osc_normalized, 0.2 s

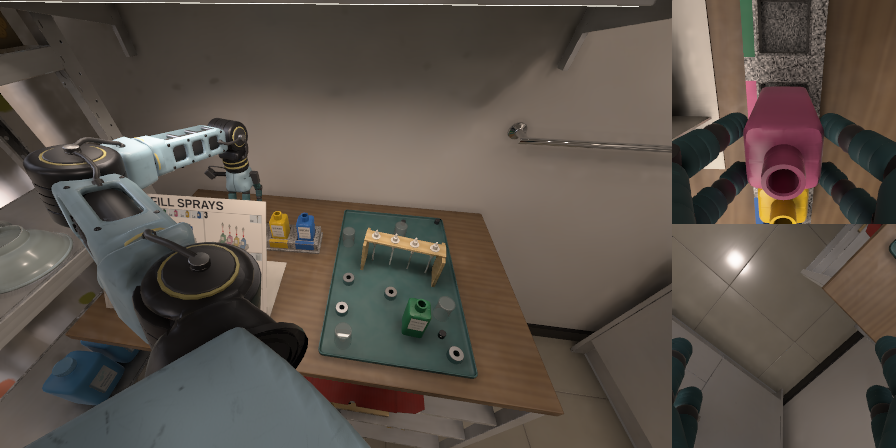R 536 -188 354, 0 0 -100, 0 100 0, 112, tips 19 -66 131, 19 66 131, -19 66 131, -19 -66 131. L 226 684 131, 0 0 -100, 65 76 0, 43, tips 19 29 131, 19 -30 131, -19 -29 131, -19 30 131. Base. Head 55 43. Camera 100 70 607, 42 60 -68, 82 -58 0

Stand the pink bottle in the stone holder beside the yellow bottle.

[0.000, 0.000, 0.000, 0.000, 0.000, 0.000, -1.00, 0.000, 0.000, 0.000, 0.000, 0.000, 0.000, 0.000, 0.000, 0.000, 0.000, 0.000, 0.000, 0.005, 0.000, -0.027, 0.000, 0.000, 0.000, 0.50, 0.000, 0.000, 0.000, 0.000, 0.000, 0.000, 0.000, 0.000, 0.000, 0.000, 0.000, 0.000, 0.000, 0.000, 0.000, 0.000, 0.000]
